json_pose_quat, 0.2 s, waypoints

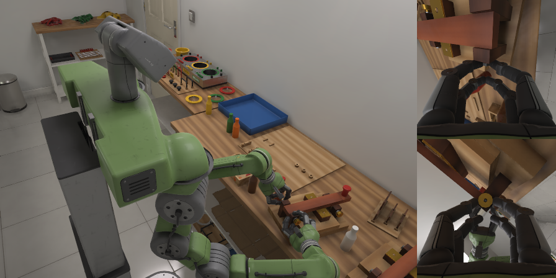R 513 -232 104, 48 81 -33, -74 18 -65, 23, tips 18 -21 147, 18 18 147, -18 15 146, -18 -15 146. L 551 -117 93, 50 -13 -86, -83 20 -51, 8, tips 18 12 145, 18 -12 145, -18 -6 145, -18 4 145. Base. Camera -140 -634 961, 44 67 -59, 85 -52 4
{"right": {"position": [0.513, -0.232, 0.104], "rotation": [0.573, -0.637, 0.509, 0.079], "gripper": 0.023, "thumb": [0.018, -0.021, 0.147], "index": [0.018, 0.018, 0.147], "middle": [-0.018, 0.015, 0.146], "ring": [-0.018, -0.015, 0.146]}, "left": {"position": [0.551, -0.117, 0.093], "rotation": [0.161, -0.595, 0.759, -0.211], "gripper": 0.008, "thumb": [0.018, 0.012, 0.145], "index": [0.018, -0.012, 0.145], "middle": [-0.018, -0.006, 0.145], "ring": [-0.018, 0.004, 0.145]}, "base": [0.000, 0.000, 0.000]}

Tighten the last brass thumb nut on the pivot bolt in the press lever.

{"right": {"position": [0.518, -0.233, 0.105], "rotation": [0.532, -0.604, 0.569, 0.169], "gripper": 0.006, "thumb": [0.018, -0.011, 0.143], "index": [0.018, 0.003, 0.141], "middle": [-0.018, 0.004, 0.141], "ring": [-0.018, -0.003, 0.142]}, "left": {"position": [0.551, -0.118, 0.093], "gripper": 0.000, "thumb": [0.018, -0.003, 0.138], "index": [0.018, 0.010, 0.135], "middle": [-0.018, 0.016, 0.133], "ring": [-0.018, -0.017, 0.133]}}
